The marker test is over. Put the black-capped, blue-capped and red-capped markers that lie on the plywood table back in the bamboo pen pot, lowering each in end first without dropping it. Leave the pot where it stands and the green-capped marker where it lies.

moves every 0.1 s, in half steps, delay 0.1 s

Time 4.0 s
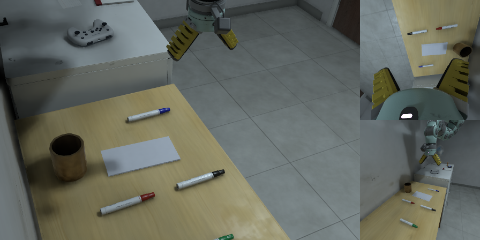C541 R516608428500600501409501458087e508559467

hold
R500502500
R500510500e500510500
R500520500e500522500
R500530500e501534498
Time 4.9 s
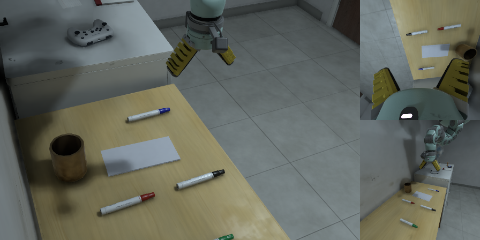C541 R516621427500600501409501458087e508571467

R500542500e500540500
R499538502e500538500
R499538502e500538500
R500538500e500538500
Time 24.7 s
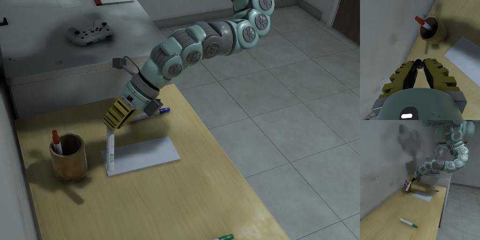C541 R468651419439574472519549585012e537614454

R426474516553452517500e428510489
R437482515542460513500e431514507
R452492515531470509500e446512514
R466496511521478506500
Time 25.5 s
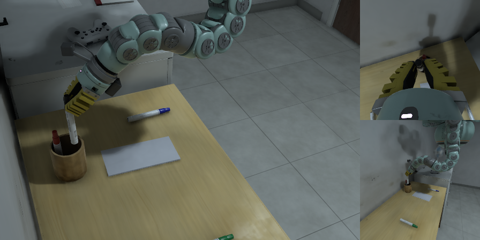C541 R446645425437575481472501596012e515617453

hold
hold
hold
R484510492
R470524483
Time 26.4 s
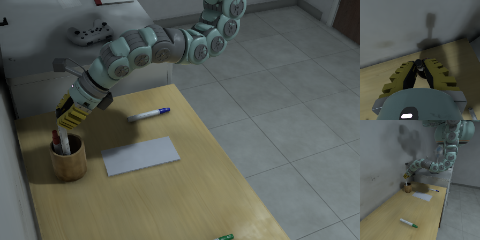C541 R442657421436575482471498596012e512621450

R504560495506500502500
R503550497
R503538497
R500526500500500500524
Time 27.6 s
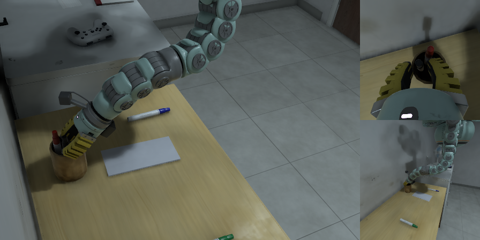C541 R443672420435575485471494596032e511624449

hold
R521484514498502499500
R540472530492508499509
R555474548470530495500
R551478563448556492500
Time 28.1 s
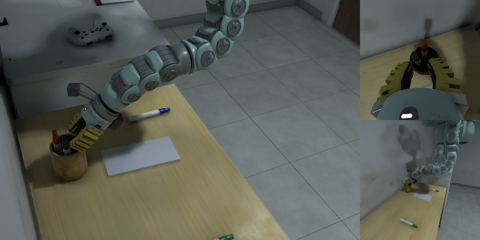C541 R450667426435574484481505598032e520623453

R549486575435570487500
R545494580431572485500
R543504582431572485500
R541506581431572485500
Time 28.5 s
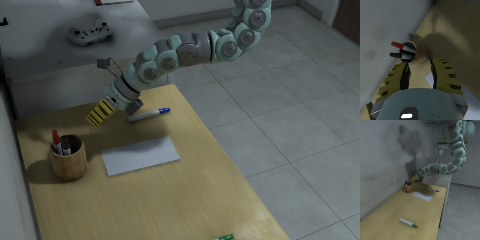C541 R458665440434573482526545585043e532620456

R540510576435566485500
R538512571439562486500
R534514565441558487500
R536516560443552486500
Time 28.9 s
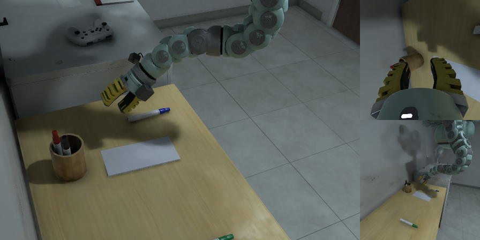C541 R467668457433572480564569533043e541620462

R535516557447550487500
R535520555448548485500
R540524553448548485500e525486566
R540522553450546486500e524478587
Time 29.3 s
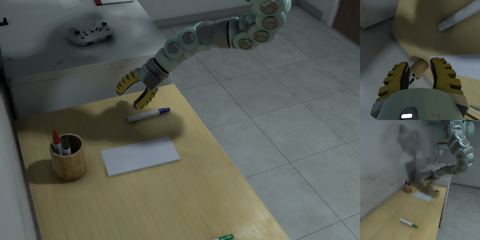C541 R475672470433571477574564480043e547619472

R542522549454542485500e519474588
R539522546458540487500e516482557
R541524545460540488500
R552528544456542486500e520502503
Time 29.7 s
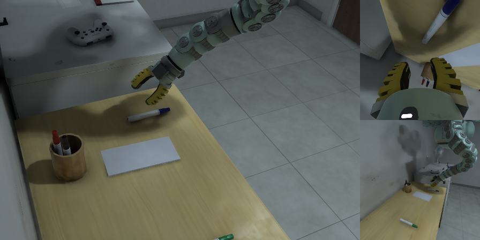C541 R484677482432570476566543439043e551615489

R565532549450546484500e523500513
R570528540456542486500e525500518
R564522528464534489500e525498513
R551518517474524490500e517500511
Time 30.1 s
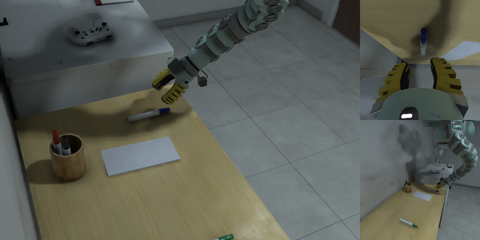C541 R498683491431568475545512411043e556615491

R535512509483514494500e512500509
R522508504492508497500e509500505
R510504502496504499500e504500501
hold
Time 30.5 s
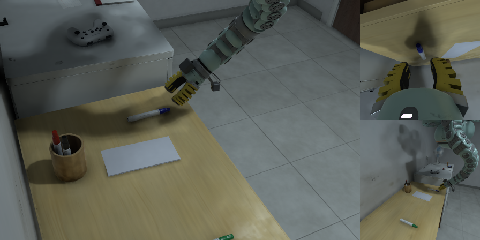C541 R505685493431568474535501407043e559615492

hold
hold
R485520495
R468540488503500499490
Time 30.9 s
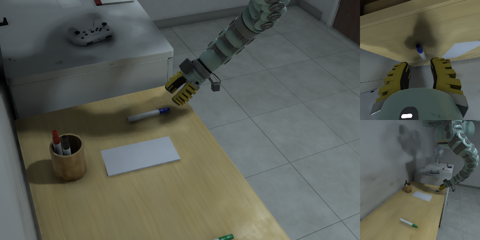C541 R505686493431568474535500406043e559615492

R461546486
R469542487501500498480
R476536491
R485528495
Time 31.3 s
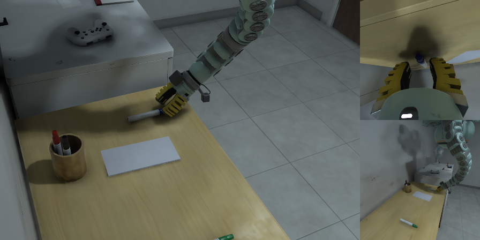C541 R498695490432568474535500406036e551623490

R492514497
hold
R501508498501500498490
R501508498500500500490
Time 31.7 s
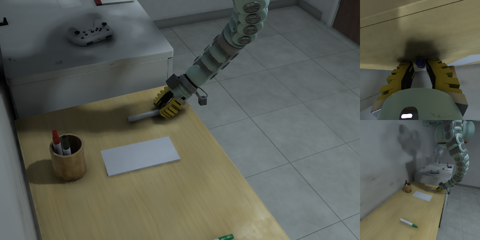C541 R496697489432568474535500406026e548625489

R501508498500500500490
R500508500501500498490
R500508500503500499491
R500508500502500501485
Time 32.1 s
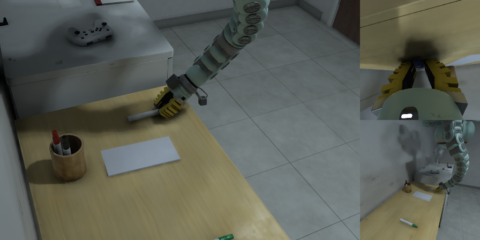C541 R496697489432568474536500407017e548625489

hold
hold
R497496503501500498500
R496474501
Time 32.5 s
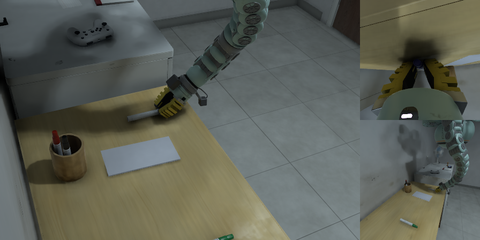C541 R496697488431568474536500407013e548625489

R494454498
R496446494
R494458494
R496480494
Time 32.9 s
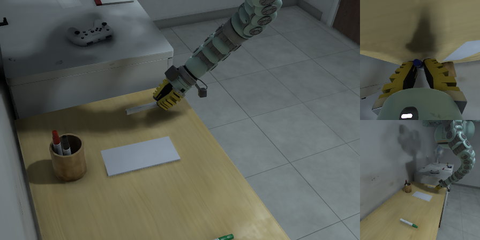C541 R494687488432569475536501407012e554618493

R501496498
hold
hold
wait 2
Re499504491
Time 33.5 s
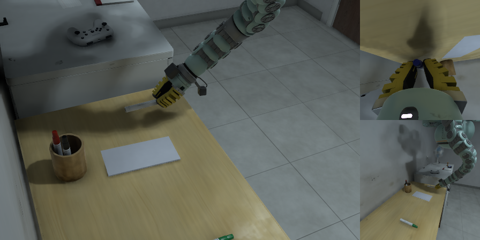C541 R495687488432569475535501407012e554618493

Re500506483
Re499506480
Re498506482
R497494497504496501500
